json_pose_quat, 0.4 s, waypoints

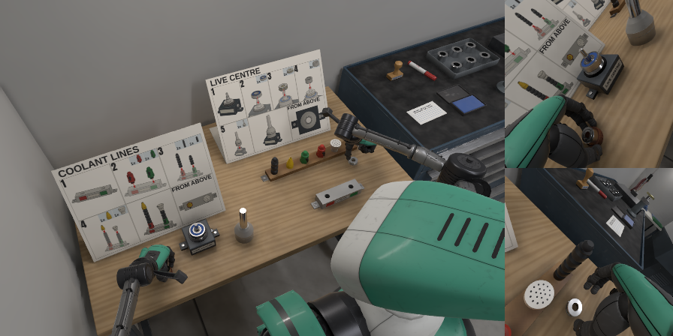R 561 -346 913, -1 0 -100, 17 -98 0, 49, tips 15 15 125, 24 78 125, 6 79 125, -10 41 66, -21 39 60. L 440 373 876, 0 1 -100, -87 50 0, 27, tips 16 -24 124, 25 -66 125, 6 -66 126, -10 -43 56, -22 -42 51. Base. Camera -101 337 1932, 57 -25 -78, -42 -91 -1
{"right": {"position": [0.561, -0.346, 0.913], "rotation": [0.002, -0.996, -0.088, 0.004], "gripper": 0.049, "thumb": [0.015, 0.015, 0.125], "index": [0.024, 0.078, 0.125], "middle": [0.006, 0.079, 0.125], "ring": [-0.010, 0.041, 0.066], "little": [-0.021, 0.039, 0.060]}, "left": {"position": [0.440, 0.373, 0.876], "rotation": [0.002, -0.502, 0.865, 0.003], "gripper": 0.027, "thumb": [0.016, -0.024, 0.124], "index": [0.025, -0.066, 0.125], "middle": [0.006, -0.066, 0.126], "ring": [-0.010, -0.043, 0.056], "little": [-0.022, -0.042, 0.051]}, "base": [0.000, 0.000, 0.000]}

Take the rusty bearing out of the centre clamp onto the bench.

{"right": {"position": [0.562, -0.345, 0.895], "thumb": [0.015, 0.015, 0.124], "little": [-0.020, 0.039, 0.060]}, "left": {"position": [0.440, 0.373, 0.883], "rotation": [0.001, -0.494, 0.869, 0.003], "gripper": 0.040, "thumb": [0.016, -0.017, 0.124], "index": [0.025, -0.076, 0.125], "middle": [0.006, -0.076, 0.126], "ring": [-0.010, -0.043, 0.059], "little": [-0.022, -0.042, 0.053]}}
